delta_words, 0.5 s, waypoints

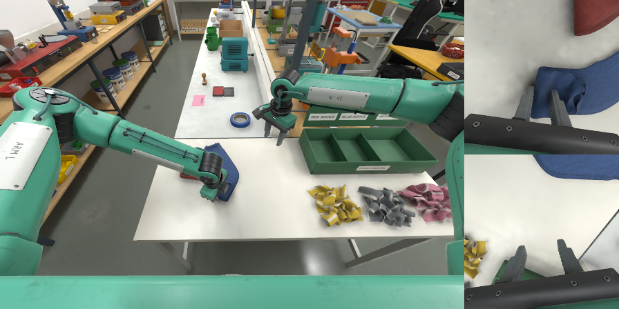R 154 461 485, 0 100 0, -64 0 77, 50. L -55 620 337, 5 99 13, 44 -14 89, 25. Base. Head 0 49. Camera 637, 0 75 66, 100 0 0

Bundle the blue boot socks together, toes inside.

R right 0 L right 2 down 2 away 5 tipaway 0 close 11 B500500500
